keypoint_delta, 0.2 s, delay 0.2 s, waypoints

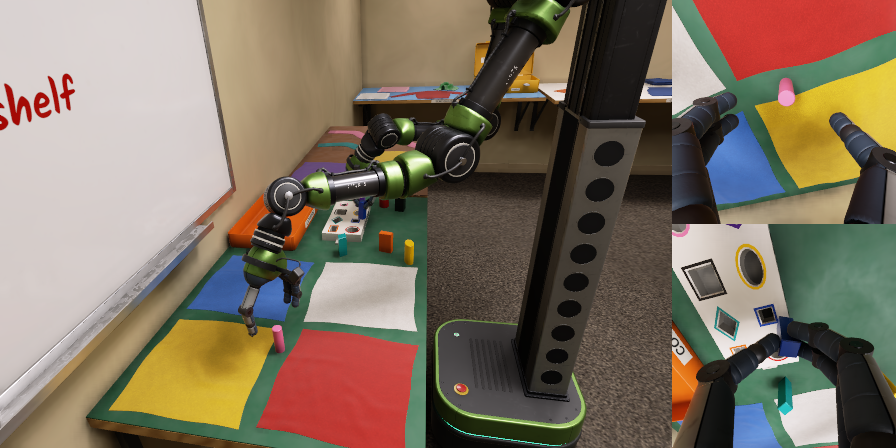R 50 519 1148, 0 100 0, 94 0 -34, 8, tips 0 -12 144, 12 12 145, -12 16 146. L -155 520 640, 0 100 0, -60 0 -80, 90, tips 0 55 145, 12 -53 147, -12 -53 147. Base. Camera 614, -3 46 89, 100 6 0

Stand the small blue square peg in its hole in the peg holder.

R481503514506500495492500506t500508497i500499500m500487496 L500499500504501503497501497t500500500i500499500m500499500 B500500500
